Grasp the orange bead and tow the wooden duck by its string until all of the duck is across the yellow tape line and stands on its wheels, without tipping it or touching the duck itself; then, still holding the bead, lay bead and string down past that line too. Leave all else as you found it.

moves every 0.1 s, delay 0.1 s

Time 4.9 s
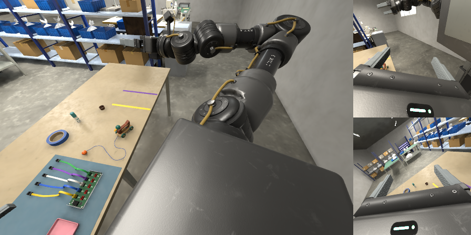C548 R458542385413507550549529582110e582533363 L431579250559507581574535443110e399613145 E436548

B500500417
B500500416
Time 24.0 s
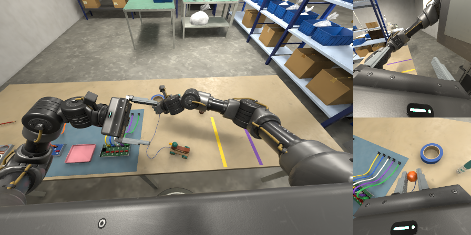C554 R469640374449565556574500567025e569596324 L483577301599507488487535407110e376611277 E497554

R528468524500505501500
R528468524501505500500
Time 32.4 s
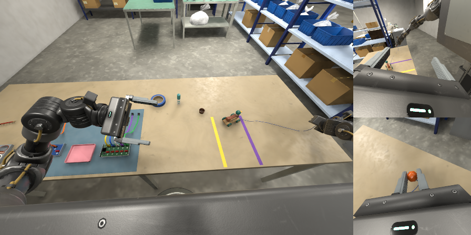C554 R708658355552563558574501433025e652575267 L483577301599507488487535407110e376610277 E497554

R497540497
R498533498
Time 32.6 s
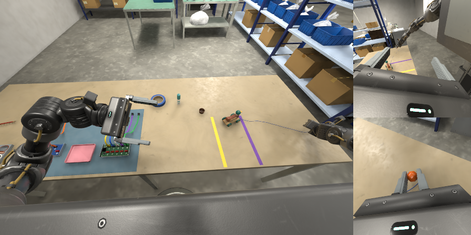C554 R707667354551564557574501433025e649581270 L483577301599507488487535407110e376610277 E497554

R499523499499500500500
R499514500
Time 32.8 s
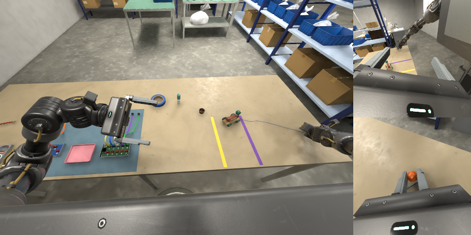C554 R707673354551564557574501433025e646587272 L483577301599507488487535407110e376610277 E497554

R500505500
hold
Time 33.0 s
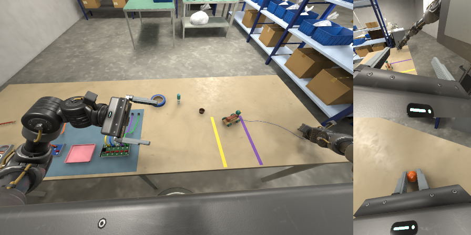C554 R707675354551564557574500433025e644590274 L483577301599507488487535407110e376610277 E497554

R500501499
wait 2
R500501500500500500536
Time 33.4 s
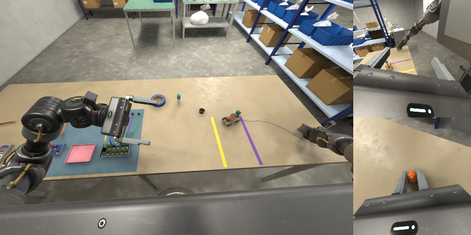C554 R707675354551564557574500433025e644590274 L483577301599507488487535407110e376611277 E497554

hold
hold
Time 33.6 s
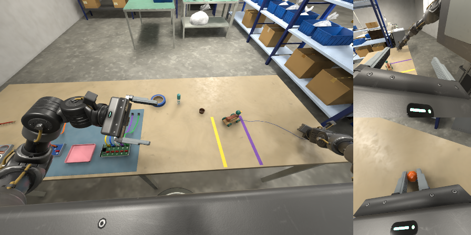C554 R707675354551564557574500433029e644590274 L483577301599507488487535407110e376611277 E497554

hold
hold
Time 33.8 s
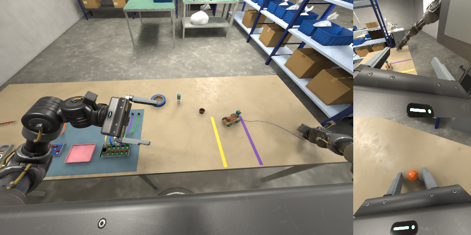C554 R707675354551564557574500433057e644590274 L483577301599507488487535407110e376611277 E497554

hold
hold
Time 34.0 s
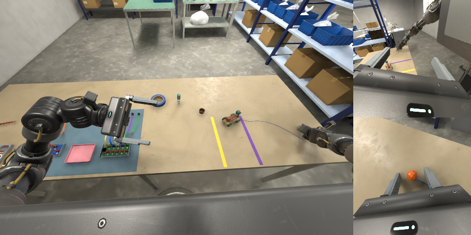C554 R707675354552564557574500433061e644590274 L483577301599507488487535407110e376611277 E497554

hold
R498496499
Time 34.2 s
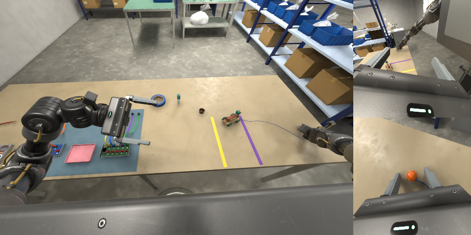C554 R707676354551564557574500433061e644590274 L483577301599507488487535407110e376611277 E497554

R495488495
R491476489
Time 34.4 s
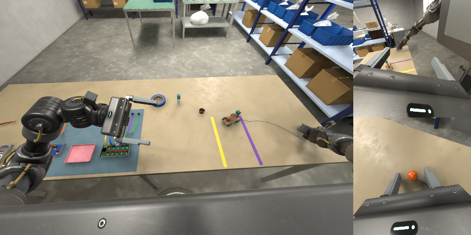C554 R706675354551564557574500433061e644590273 L483577301599507488487535407110e376610277 E497554

R487464484
R485457483
